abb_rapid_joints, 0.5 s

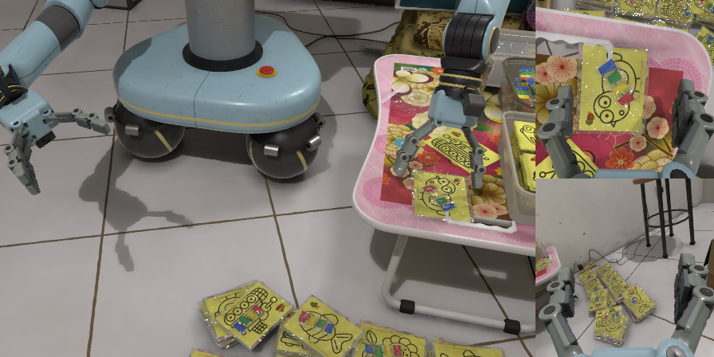R joints 30 -2 82 86 -58 99, 612 -27 392, 51 86 -7, 82 -51 -24, 104. L joints -17 66 105 42 -26 -148, 415 498 288, 48 -5 -87, 6 -99 9, 104. Torso joints 18. Camera 1100 376 832, -74 -18 -65, -23 97 0
T_ROB_R: MoveAbsJ [29.6,-2.5,81.7,86.3,-58.5,99.5], vmax, fine, tool0;
T_ROB_R: g_MoveTo 104.0;
T_ROB_L: MoveAbsJ [-16.6,66.2,104.7,42.4,-25.5,-147.9], vmax, fine, tool0;
T_ROB_L: g_MoveTo 103.6;
Set_torso [17.8];

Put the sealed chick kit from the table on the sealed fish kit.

T_ROB_L: MoveAbsJ [-19.1,69.5,102.9,44.8,-21.6,-148.7], vmax, fine, tool0;
